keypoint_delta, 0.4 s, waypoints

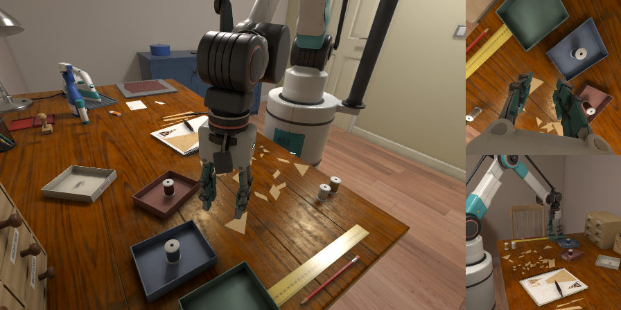R -1 309 326, 0 100 0, -96 0 29, 52. Camera 425, 2 53 85, 100 -5 0

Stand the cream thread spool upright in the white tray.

R646500575492501483509501519
